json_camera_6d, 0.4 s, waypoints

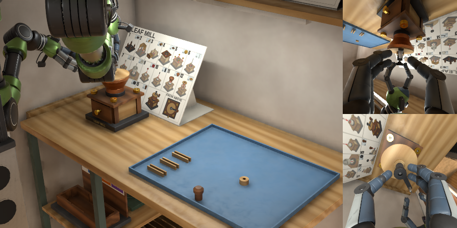R -208 -200 1886, 2 91 40, -26 39 -88, 33, tips 0 -25 146, 12 25 147, -12 24 147. L -326 -179 1887, 83 49 26, -2 -44 90, 33, tips 0 25 145, 12 -25 146, -12 -25 146. Base. Camera 880, -3 -90 -44
{"right": {"position": [-0.208, -0.200, 1.886], "rotation": [0.965, 0.087, -0.248, -0.262, 0.394, -0.881], "gripper": 0.033, "thumb": [0.000, -0.025, 0.146], "index": [0.012, 0.025, 0.147], "middle": [-0.012, 0.024, 0.147]}, "left": {"position": [-0.326, -0.179, 1.887], "rotation": [-0.552, 0.756, 0.351, -0.025, -0.436, 0.900], "gripper": 0.033, "thumb": [0.000, 0.025, 0.145], "index": [0.012, -0.025, 0.146], "middle": [-0.012, -0.025, 0.146]}, "base": [0.000, 0.000, 0.000]}

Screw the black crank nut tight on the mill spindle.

{"right": {"position": [-0.208, -0.200, 1.886], "rotation": [0.965, 0.087, -0.248, -0.262, 0.394, -0.881], "gripper": 0.033, "thumb": [0.000, -0.025, 0.146], "index": [0.012, 0.025, 0.147], "middle": [-0.012, 0.024, 0.147]}, "left": {"position": [-0.294, -0.159, 1.900], "rotation": [-0.552, 0.756, 0.351, -0.024, -0.436, 0.900], "gripper": 0.033, "thumb": [0.000, 0.025, 0.145], "index": [0.012, -0.025, 0.146], "middle": [-0.012, -0.025, 0.146]}, "base": [0.000, 0.000, 0.000]}
